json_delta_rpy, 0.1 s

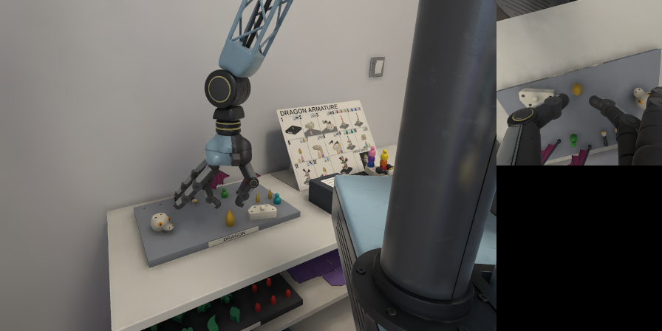R 378 463 93, -2 6 -100, -35 93 7, 36, tips 0 -31 176, 30 123 159, 0 28 178, -30 124 157. Camera -233 291 409, 93 17 -34, 17 -98 -4

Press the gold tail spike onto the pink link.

{"arm": {"position": {"x": -1.1, "y": -1.0, "z": -7.9}, "grip": 0.23}}
